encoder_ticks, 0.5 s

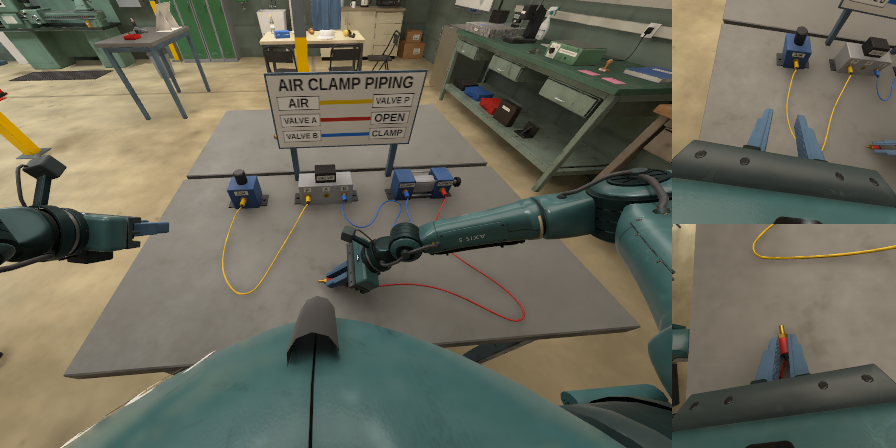R joints 79 40 -117 111 -95 19 -22, 373 -14 876, 4 70 -71, 100 -6 0, 13. L joints 59 98 -65 140 -123 47 46, 408 321 1058, 69 -14 -71, -19 -98 1, 32. Torso joints 447. Base. Head -4 48. Camera 107 -6 1373, 67 -5 -74, -7 -100 0
2951,2502,722,3313,971,2267,1800,13,2718,3160,1307,3640,654,2586,2577,32,447,0,0,2048,2002,2595

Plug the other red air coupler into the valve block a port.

2967,2528,797,3366,754,2340,2130,0,2718,3159,1308,3640,654,2587,2577,32,447,0,0,2048,2003,2593
